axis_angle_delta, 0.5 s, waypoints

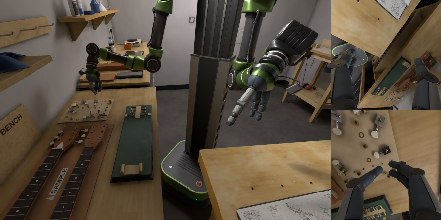R 397 -526 99, -2 -8 -100, -88 -46 5, 13, tips 0 -16 146, 12 15 147, -12 14 146. L 441 323 274, 27 -9 -96, 91 -31 29, 126, tips 0 75 145, 12 -74 147, -12 -74 147. Base. Camera 880 360 557, -67 -49 -56, -58 81 -2

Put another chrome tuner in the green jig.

right position: 0.3 -2.6 -2.7; rotation: -0.15 -0.13 -0.98 4.2; gripper: 1.3; thumb: 0.0 0.0 0.0; index: 0.0 0.0 0.0; middle: 0.0 0.0 0.0
left position: 0.0 0.0 0.0
base: 0.0 0.0 0.0
